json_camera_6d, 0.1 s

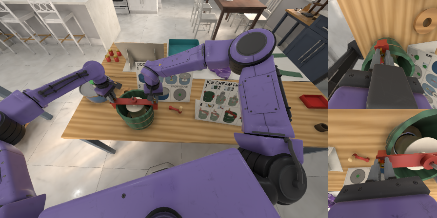R -55 -50 651, 0 54 84, -99 8 -6, 15. L -307 -59 657, 0 54 84, 39 -77 50, 16. Base. Head -16 58. Camera 739, 0 -54 -84
{"right": {"position": [-0.055, -0.050, 0.651], "rotation": [0.102, 0.837, -0.538, -0.995, 0.083, -0.058], "gripper": 0.015}, "left": {"position": [-0.307, -0.059, 0.657], "rotation": [-0.921, -0.330, 0.208, 0.390, -0.775, 0.498], "gripper": 0.016}, "base": [0.000, 0.000, 0.000], "head": [-0.279, 1.004]}

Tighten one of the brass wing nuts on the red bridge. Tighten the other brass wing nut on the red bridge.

{"right": {"position": [-0.055, -0.051, 0.651], "rotation": [-0.487, 0.734, -0.473, -0.873, -0.414, 0.258], "gripper": 0.000}, "left": {"position": [-0.308, -0.059, 0.658], "rotation": [-0.530, -0.716, 0.454, 0.848, -0.445, 0.288], "gripper": 0.008}, "base": [0.000, 0.000, 0.000], "head": [-0.279, 1.004]}
